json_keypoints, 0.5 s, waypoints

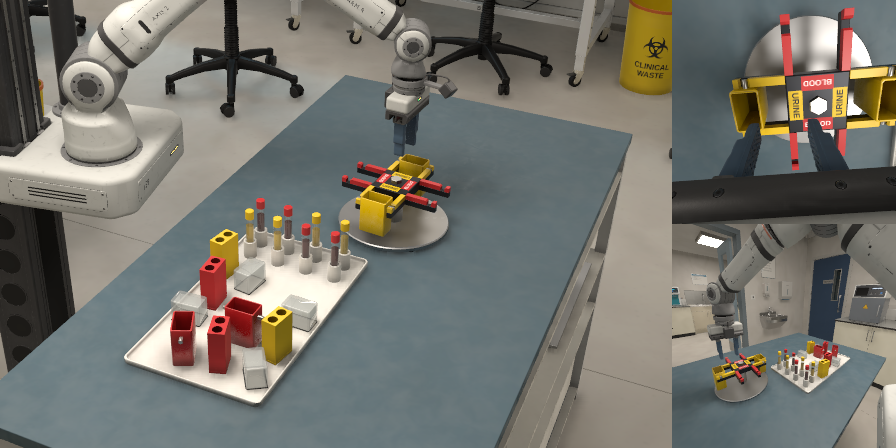R 670 126 165, 0 0 -100, -26 -97 0, 46. Base. Camera 920 -1674 1093, -18 83 -53, 97 23 3
{"arm": {"points": [669.0, 126.7, 285.1, 678.0, 158.3, 165.0, 661.0, 94.3, 165.1]}, "base": [0.0, 0.0, 0.000]}

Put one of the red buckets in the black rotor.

{"arm": {"points": [599.3, -64.7, 283.5, 606.2, -32.9, 163.3, 591.2, -97.4, 163.7]}, "base": [-0.1, 0.0, 0.000]}
